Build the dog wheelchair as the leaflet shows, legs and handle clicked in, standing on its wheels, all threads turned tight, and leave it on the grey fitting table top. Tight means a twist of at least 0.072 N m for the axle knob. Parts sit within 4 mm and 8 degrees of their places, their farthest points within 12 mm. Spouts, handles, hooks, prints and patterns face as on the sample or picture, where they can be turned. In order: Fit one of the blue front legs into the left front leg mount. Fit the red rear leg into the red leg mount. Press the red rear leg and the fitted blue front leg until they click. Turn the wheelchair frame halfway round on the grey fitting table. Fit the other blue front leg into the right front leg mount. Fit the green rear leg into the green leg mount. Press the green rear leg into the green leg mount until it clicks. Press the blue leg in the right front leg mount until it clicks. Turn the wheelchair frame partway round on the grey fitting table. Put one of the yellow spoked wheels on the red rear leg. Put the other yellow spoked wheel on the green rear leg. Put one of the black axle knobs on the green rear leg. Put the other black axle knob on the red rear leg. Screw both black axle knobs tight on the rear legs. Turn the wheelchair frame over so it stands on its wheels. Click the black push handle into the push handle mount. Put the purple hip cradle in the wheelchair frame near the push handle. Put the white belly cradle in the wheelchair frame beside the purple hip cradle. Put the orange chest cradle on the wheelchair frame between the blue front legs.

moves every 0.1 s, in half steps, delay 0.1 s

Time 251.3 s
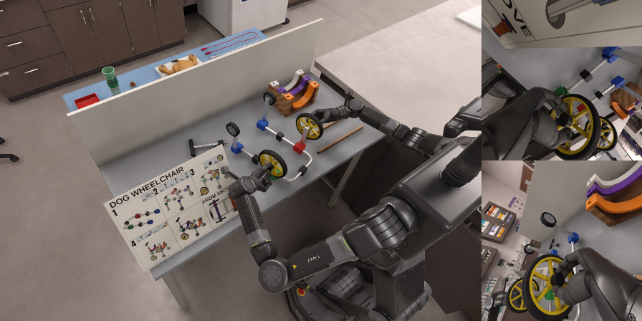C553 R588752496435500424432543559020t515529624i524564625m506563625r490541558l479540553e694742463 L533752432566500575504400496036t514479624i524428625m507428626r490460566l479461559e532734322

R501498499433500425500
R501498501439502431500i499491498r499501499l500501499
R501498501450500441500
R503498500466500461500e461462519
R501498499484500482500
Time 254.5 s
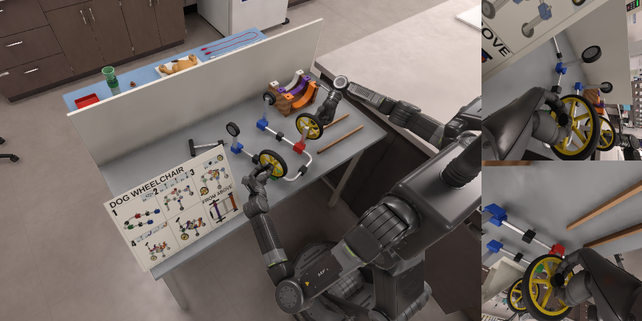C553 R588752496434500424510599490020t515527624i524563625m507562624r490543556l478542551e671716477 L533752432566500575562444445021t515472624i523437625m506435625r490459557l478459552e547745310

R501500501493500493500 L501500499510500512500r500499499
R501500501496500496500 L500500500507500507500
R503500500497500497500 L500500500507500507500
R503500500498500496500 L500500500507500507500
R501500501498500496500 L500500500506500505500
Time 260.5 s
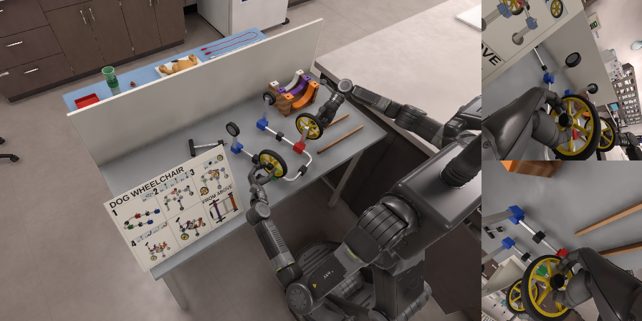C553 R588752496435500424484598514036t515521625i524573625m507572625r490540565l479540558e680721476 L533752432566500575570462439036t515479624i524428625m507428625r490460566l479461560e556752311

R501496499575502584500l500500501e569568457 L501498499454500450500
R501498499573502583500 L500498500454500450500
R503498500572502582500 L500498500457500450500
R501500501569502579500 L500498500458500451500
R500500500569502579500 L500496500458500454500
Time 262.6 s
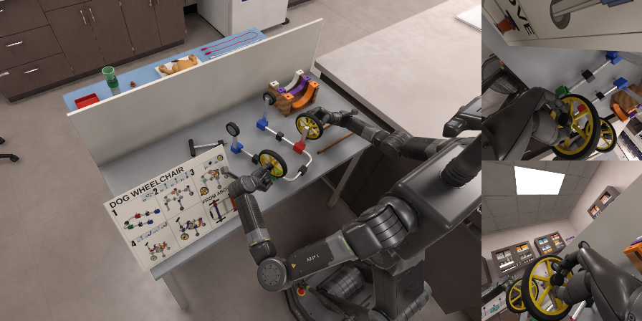C553 R588752497435500424436445554024t515527625i524566626m507565625r490541566l479539560e670743458 L533752432565500576501400500024t515473624i524435626m507434626r490460566l479461560e531733322

Rt501509499i499497499m500498499r500500499l500500499 Lt501491498i499504499m499504498r500500498l500499498
Rt501517496i499494498m499496498r500500497l500500497 Lt501484496i499507498m499507497r500500497l500500497
Rt501520494i499491497m499493497l501500497 Lt502483495i499508498m499508497l501500497
R503498500495500493500r500500497 L503498500506500508500t501483495i499509497m500509497r500500497l501500497
R503498500487500485500i498489497m500492497r500500497l501501498 L503498500515500519500i498510497m500510497r500500497
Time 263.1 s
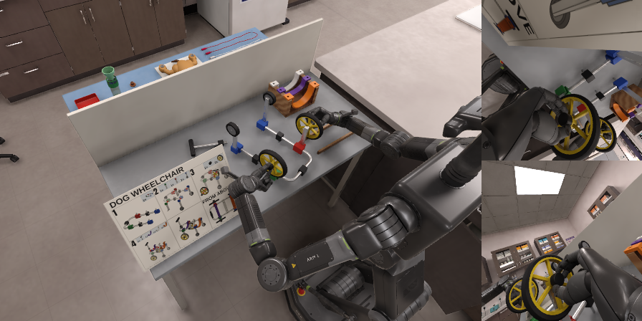C553 R588752496435500424436446555020t515529624i524565626m506563625r490541563l479539557e670743458 L533752433565500576501400499020t515471624i524436626m506435625r490460563l479461557e531733322

R503498500476500473500t502517495l501501498 L501498499524500530500l500500498
R503498500467500462500r500500497l500500498 L501498499534500539500m500509497r500500497l500500498
R503498500461502457500t502512497i498492498m500495498r500500497l500500498 L501498499540500548500
R503498500460502455500t502513497l500500498 L501498499542498549500t501483495r500499497l500499498
R503498500458500454500t502512497r500501497l500501498e558486520 L501498499542498549500
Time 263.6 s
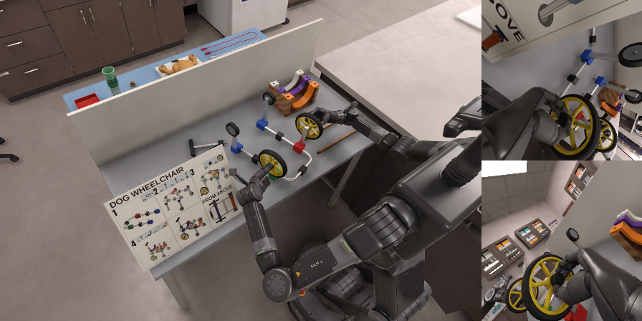C553 R588752496435500424425484564020t514529624i524565626m506563625r490541559l479540554e681748456 L533752433565501576534410472020t515472624i524437625m506436625r490460559l479461554e535735315

R503498500458500454500l500501498 L501498499543500547500
R503498500461500454500 L501498499542500546500r499499498l500499498
R501498501461500454500 L501498499540500548500
R501498501464502459500r499501499l500501499 L501498499536500544500
R501498501470502467500 L500500497530498535500t500483495i499508498r500498499l500499499
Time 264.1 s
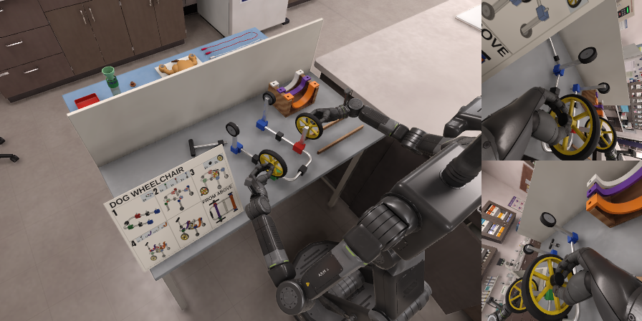C553 R588752496435501424430539560020t515529624i524565626m506563625r490541557l478541552e692742463 L533752433565501576566449444020t516471624i524437625m506436625r490459556l478459551e546744309

R503498503482500481500t502513497 L500500497518498522500
R501498501492500490500t502514496i498491497r500501499 L500498500508500510500
Rt503516496m500494498
Rt503517495i498490497m500493498 L499498499
Rt503518495
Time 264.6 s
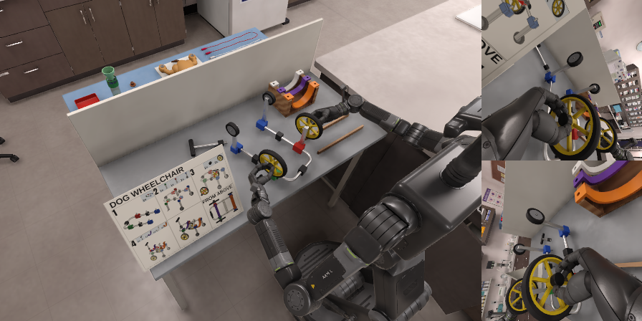C553 R588752496435501424437554555020t515529624i524564626m506563625r490543556l478542551e694738466 L533752433565501576572465440020t516471624i524437626m506436625r490457556l478458550e553749310

Ri498489497 L501498499504500504500
L501498499509500511500
L500498500513500515500
L500498500515500516500t498483495
L501498499510500512500
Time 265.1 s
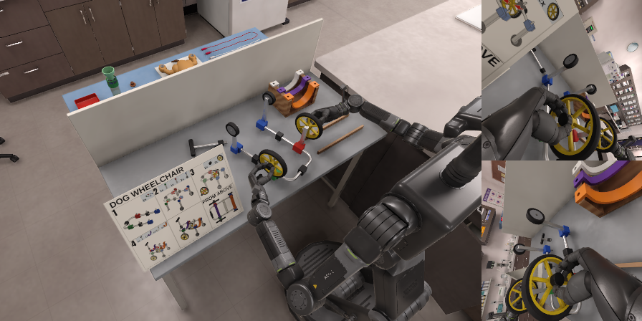C553 R588752496435501424436554555020t515529624i524564626m506562625r490543556l478542551e694738466 L533752433565500576574475437020t516471624i524437626m506436625r490457556l478458550e556752311

hold
L500498497501500501500
hold
hold
hold
L501498499504500504500
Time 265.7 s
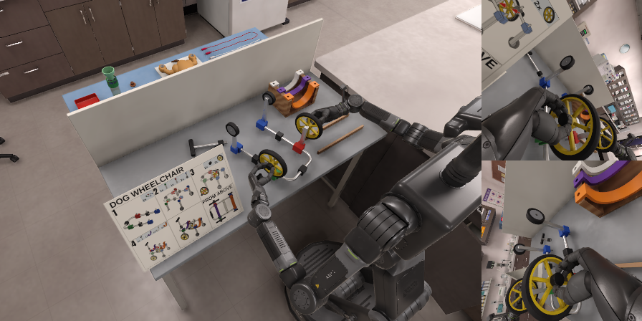C553 R588752496435501424436554555020t515529625i524564626m506562625r490543556l478542551e694738466 L533752433565500576575480436020t516471624i524437626m506436626r490457556l478458550e559754312

L501498499508498510500t497484495
L501498499509498511500
L501498499509500511500
hold
L499498499503500503500
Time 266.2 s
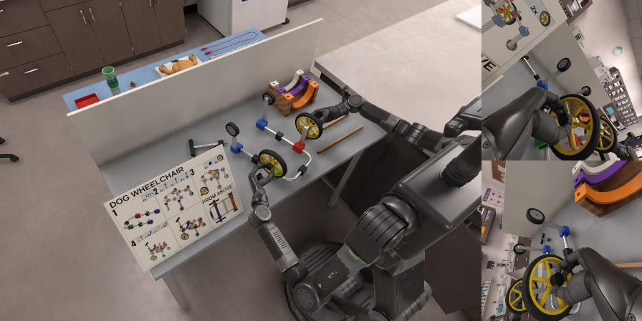C553 R588752496435501424436554555020t515529625i524564626m506563625r490543556l478542551e694738466 L533752433564501576576489436020t516471624i524437626m506436626r490457556l478458550e563757314

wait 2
Lt497488497i499507498m500506498
Lt499496499i500502499m500502499
Lt500501500i500499500m500499500
Lt500501500m500499500
L501498499t500501500i500498500m500498500
Rt502515496i498490497m500495498 Lt499502500i500497500m500498500
Rt502513497i499491497m500496498 Lt499505500i500493500m500494500r500501501l500501501
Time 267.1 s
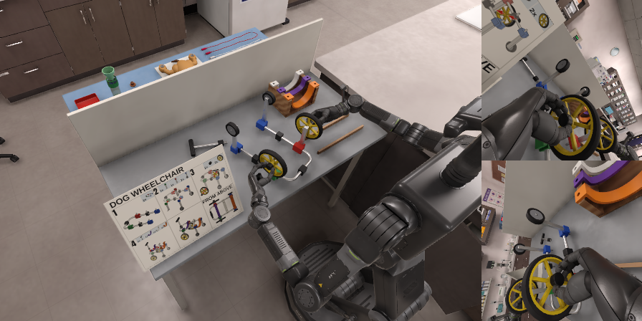C553 R588752496435501424436554555020t515529624i524564626m506563625r490543556l478542551e694738466 L533752432564500576576490436024t517474625i524435626m506434626r490457556l478458550e563758315

Lt499507500i500493500m500494500r500501502l501503503
Lt499504500r500502506l500501504
Lr500501504l501502504
Lr500503504l501501505
Lr500501505l501501504
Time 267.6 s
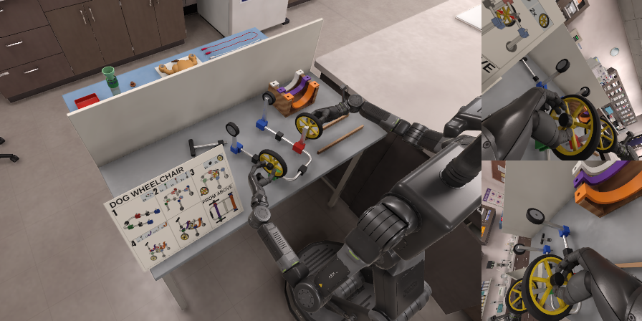C553 R588752496435501424436554555020t515528625i525564626m506563625r490543556l478542551e694738466 L533752432564500576576490436037t515479624i524428626m506428626r490459560l478460554e563758315

Ll500500503
hold
Lr500500502l500500501
Lr500500501
hold
R503498500499500499500
R503498500490500491500
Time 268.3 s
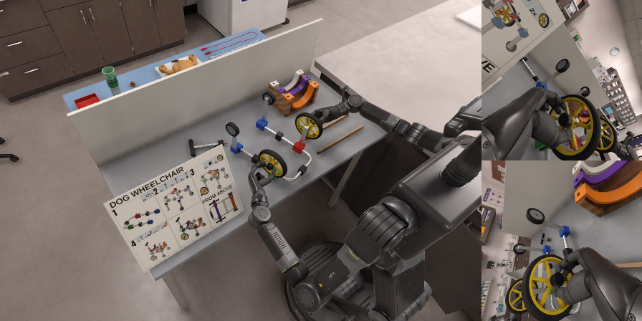C553 R588752496435501424436554555020t515528625i525564626m506563625r490543556l478542551e694738466 L533752432564500576576490436037t515479624i524427626m506428626r490460566l479461559e563758315

R503498500481500480500
R503498500473500467500
R503498500465500458500
R501498501461500454500
R500500500460500455500t503514496i497491497
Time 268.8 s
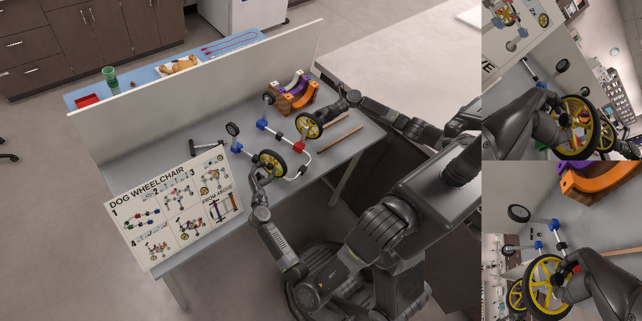C553 R588752496435500424451577542020t515529625i525564626m506563625r490543556l478542551e692732471 L533752432564500576576490436037t515479624i524427626m506428626r490460566l479461559e563758315

R501500499460500455500t503515496i497490497m500495498
R503500500461500454500t503517495m500494498
R500500500461500454500t503519494i498489497
R500500500462500455500
R501500499467500462500
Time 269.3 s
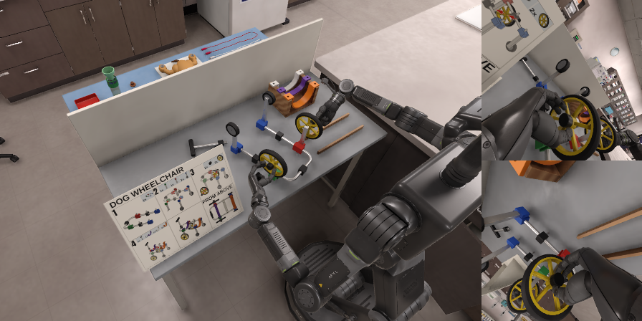C553 R588752497435500424490599509020t515528625i523564625m506562625r490543556l478542551e679722476 L533752432564500576576490436037t515479624i524427626m506428626r490460566l479461559e563758315

R501500499476500470500
R501500499488500484500
hold
hold
Rt503514497i499493498m500496499
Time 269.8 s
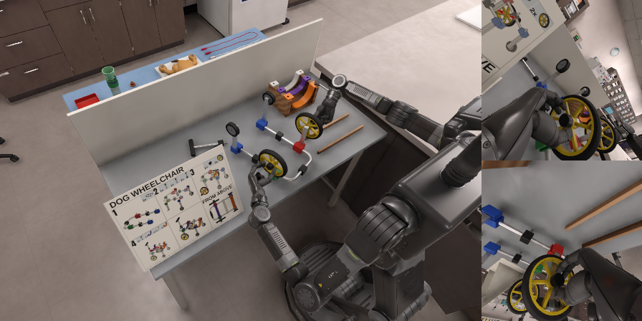C553 R588752497435501424512599491020t514528625i524563626m506562625r490543556l478542551e669716476 L533752432565500576576490436037t515479624i524427626m506428626r490460566l479461559e563758315

Rt501505499i500497499m500499499
Rt500499500i500501500m500501500
Rt500499500i500502500
R501500499t500499500i499502500m500502500
Rt500499500i500503500m500503500
Rt501496499i500506500m500507500r500499501l500499501
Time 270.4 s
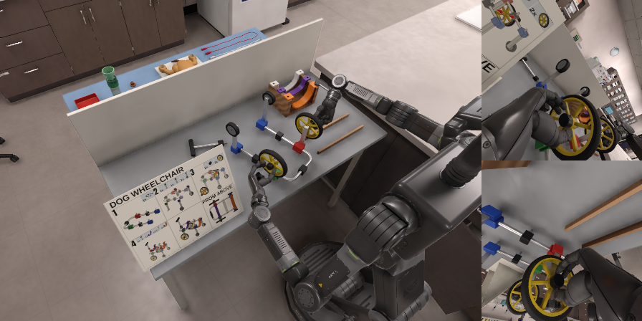C553 R588752497435501424512599491025t513524625i523565626m506564625r490543556l478542551e669716476 L533752433565500576576490436037t515479624i524427626m506428626r490460566l479461559e563758315

Rt502494499i500507500m500508500r500499502
Rr500500505l500499504
Rt501499500r500499504l501497505
R501498499502500504500r500499507l501498506
R503498500515500519500
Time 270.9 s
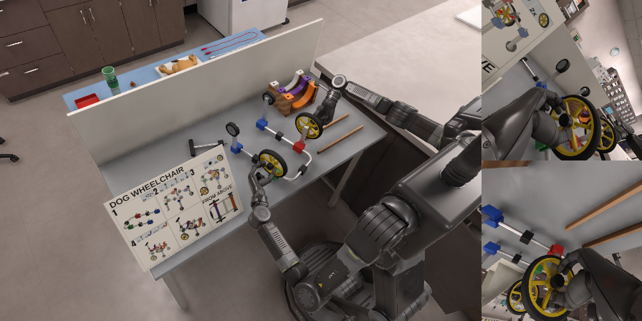C553 R588752497435501424512599491038t515519624i523573626m506572625r490541560l478540555e669716476 L533752433564500576576490436037t515479624i524427626m506428626r490460566l479461559e563758315

R503498500533500538500t500502500r500499505l500501503e571528502
R504498498551500557500t500501500r500500502l500500502
R504498498563500573500
R504498498570500580500
R503496500572500582500
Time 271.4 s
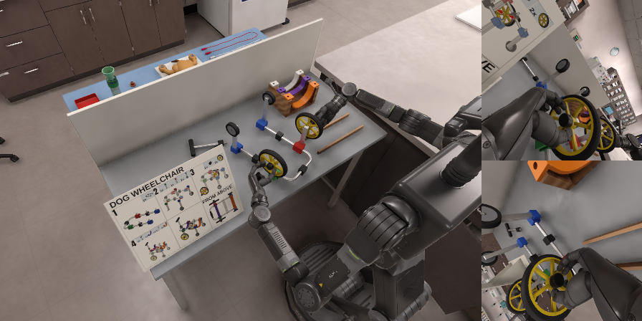C553 R588752496435500424465589530036t515521624i523573626m506572625r490541566l478539559e686726474 L533752432565500576576490436037t515479624i524427626m506428626r490460566l479461559e564757315

R500496500572500582500
R500498500570500583500
R501500499568502580500
R501502499567502577500
R501500499564500575500e431528469
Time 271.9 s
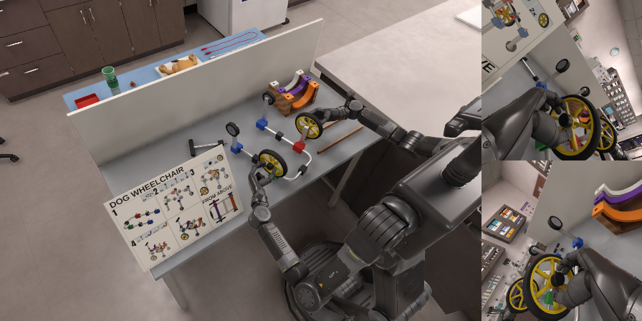C553 R588752497435500424424511565036t515521624i523573626m506572625r490541566l478539559e690745460 L533752432564500576576490436037t515479624i524427626m506428626r490460566l479461559e563757315

R500500500561500569500
R499500501551500557500
R496498502534498539500
R497498503519498520500
R500498500508498510500
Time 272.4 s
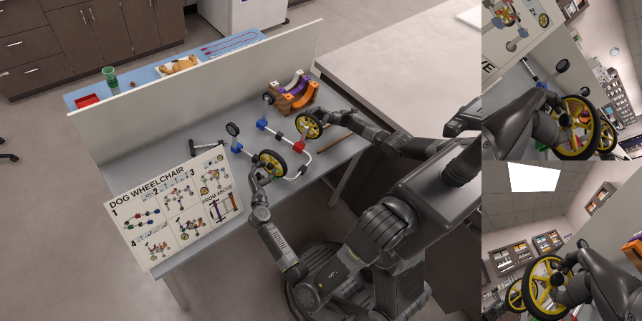C553 R587752497435500424435447555036t515521624i523573626m506572625r490541566l478539559e671744458 L533752433564500576576490436037t515479624i524427626m506428626r490460566l479461559e563758315

hold
hold
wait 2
Rt500502500i500496499m500498500
Rt500505500i500494499m500496500
Ri500495500
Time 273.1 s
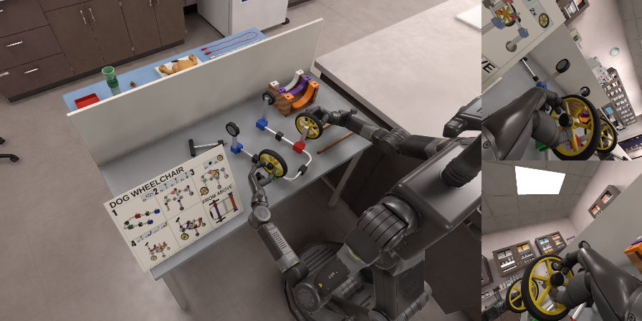C553 R587752497436500423436445554036t515521624i523572625m506572625r490541566l478539559e668741460 L533752432564500576576490436037t515479624i524427626m506428626r490460566l479461559e563758315

Rt500504500i500497500m500496500
Rt500504500i500497500m500496500
Ri500496500m500496500
Rt500504500i500501500m500496500
Rt500499500m500496500
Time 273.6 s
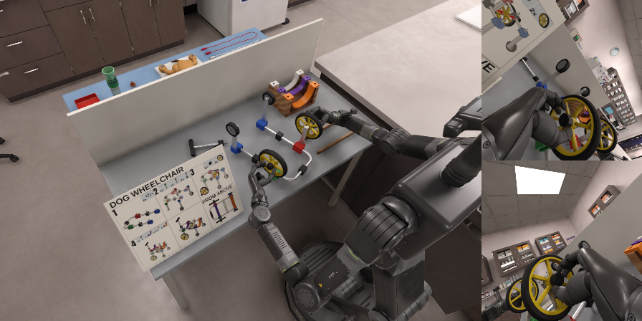C553 R587752497436500423436445554024t515527624i524567625m506565625r490541566l478539559e668741460 L533752432564500576576490436037t515479624i524427626m506428626r490460566l479461559e563758315

Rm500496500
Rt500505499i500497500m500499500
Rt501512497i500493499m500497498r500500498l501501498
Rt501511498r500500497
R503498500500500497500t501508498i499496499l501501497
R503496500491500489500t501510498i499495499m500496499r500500497
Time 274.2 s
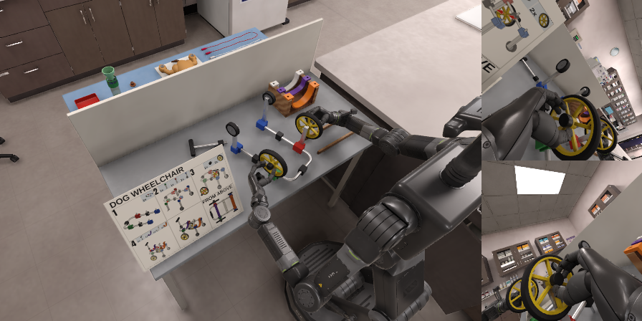C553 R587753497436500423436446554021t515528624i524566625m506563625r490541564l479540558e668741460 L533752432564500576576490436037t515479624i524427626m506428626r490460566l479461559e563758315

R503496500482500478500t501511497i499494498r500500497l500500498
R503498500472500469500l500500498
R503498500464502459500t503512497i499493498m500495498r500500497l500500498
R501498499462502455500i499494499l500501498e565510500
R501498499462500455500t505513497m500494498r500501497l500501498
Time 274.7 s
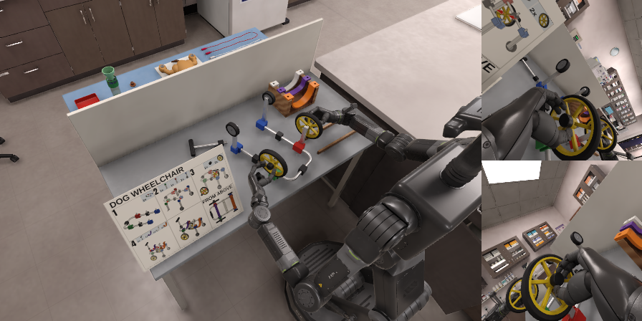C553 R587752497436501423426472562020t512529624i524565625m506563625r490541560l479540555e678747457 L533752432565500576576490436037t515479624i524427626m506428626r490460566l479461559e563758315

R503498500470500467500t506515496i498493498m499493497l500501498
R500498500512500514500t507515496i498492498r500501498l500501498
Rl500501498
Rt507515496r499501499
hold
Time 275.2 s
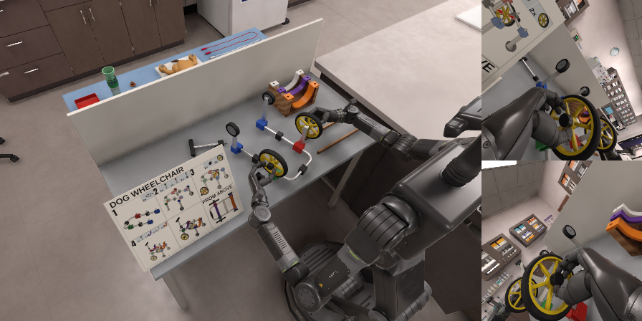C553 R587753497436501423424486563019t514529624i524565625m505562624r490542557l478542552e682747458 L533752433564500576576490436037t515479624i524427626m506428626r490460566l479461559e563758315

hold
R501496499494500495500t505517495i499490497r500501499
R501496499490502488500
R504496498487502485500
R503496500487500485500t507517495i498491497
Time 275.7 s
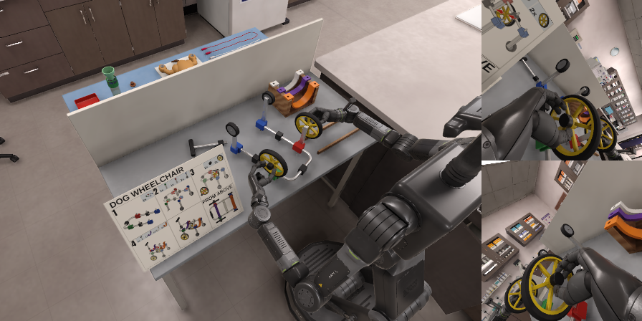C553 R587753497435501424424493564019t513530624i524565625m505562624r490543556l478542551e683747458 L533752433565500576576490436037t515479624i524427626m506428626r490460566l479461559e563758315

R501496499492500490500
hold
R501498499499500499500
R503498500
R503498500497500497500
R503498500490500488500
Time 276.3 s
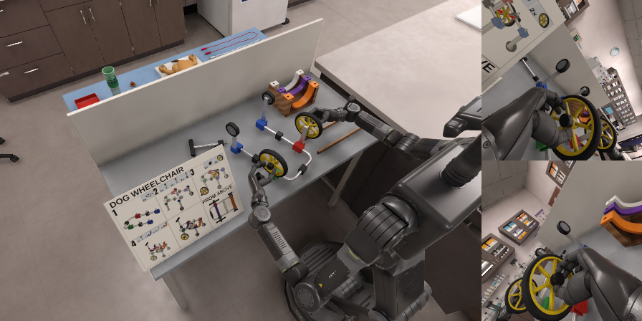C553 R587752497436501423423501564019t514530624i524565625m505562624r490543556l478542551e686746458 L533752433564500576576490436037t515479624i524427626m506428626r490460566l479461559e563758315

R503498500478500474500
R503496500466500461500
R503498500460500452500
R503496500467502459500t509516495i498490497m500494498
R503498500476502473500e513472525
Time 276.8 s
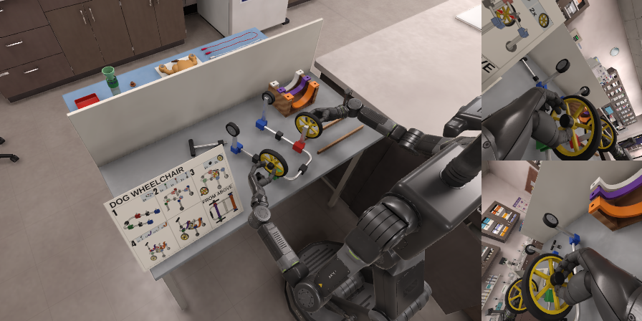C553 R587752497436501423428535560017t511531623i525565625m505561624r490543556l478542551e691742463 L533752433565500576576490436037t515479624i524427626m506428626r490460566l479461559e563758315

R501498499481500480500t513515496i497489497
R501496499507500507500m501497499
R501494499t509512496i497486496m501501501
Rt508511497m500499500
hold
